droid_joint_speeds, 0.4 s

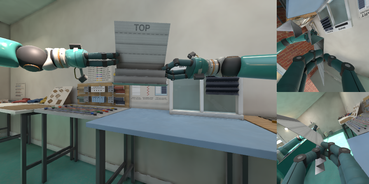R joints 77 67 -37 88 -24 52 -136, 582 -97 1066, 10 99 -3, 88 -10 -46, 0, tips 0 -3 143, 12 2 145, -12 2 145. L joints 92 83 -65 108 28 28 -53, 564 85 1108, 30 -95 12, 82 32 47, 0, tips 0 10 146, 12 -8 147, -12 -6 147. Torso joints 386. Base. Head 0 0. Camera 186 0 983, 100 0 0, 0 -100 0

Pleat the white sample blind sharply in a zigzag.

[0.01, 0.00, -0.03, -0.02, 0.00, 0.01, 0.05, 1.00, 0.000, 0.000, 0.000, 0.000, 0.000, 0.000, 0.000, 0.000, 0.000, 0.48, 0.07, -0.48, -0.02, -0.13, -0.07, 1.04, 1.00, 0.000, -0.076, -0.042, 0.000, 0.048, -0.027, 0.000, 0.060, -0.029, 0.000, 0.000, 0.000, 0.000, 0.00, 0.00]
